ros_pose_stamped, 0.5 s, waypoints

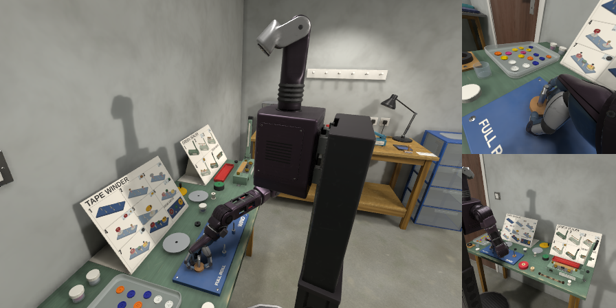R 267 148 17, -29 39 -87, 81 58 0, 19, tips 14 17 91, 14 60 92, 5 37 55, -8 36 49, -18 34 45. Base. Camera -87 598 686, 43 -82 -38, -89 -46 1
pose: {position: {x: 0.2672, y: 0.1477, z: 0.0175}, orientation: {x: -0.443, y: -0.861, z: -0.113, w: 0.225}}
gripper: {position: 0.0190}
thumb: {thumb_x: 0.0142, thumb_y: 0.0169, thumb_z: 0.0909}
index: {index_x: 0.0141, index_y: 0.0600, index_z: 0.0920}
middle: {middle_x: 0.0051, middle_y: 0.0369, middle_z: 0.0550}
ring: {ring_x: -0.0081, ring_y: 0.0358, ring_z: 0.0491}
little: {little_x: -0.0185, little_y: 0.0340, little_z: 0.0447}
base: {forward: 0.0000, left: 0.0000, turn_left: 0.000}

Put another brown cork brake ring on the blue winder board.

pose: {position: {x: 0.2673, y: 0.1470, z: 0.0132}, orientation: {x: -0.443, y: -0.860, z: -0.113, w: 0.225}}
gripper: {position: 0.0039}
thumb: {thumb_x: 0.0133, thumb_y: 0.0198, thumb_z: 0.0899}
index: {index_x: 0.0149, index_y: 0.0547, index_z: 0.0906}
middle: {middle_x: 0.0051, middle_y: 0.0369, middle_z: 0.0551}
little: {little_x: -0.0183, little_y: 0.0340, little_z: 0.0447}
base: {forward: 0.0000, left: -0.0001, turn_left: 0.000}
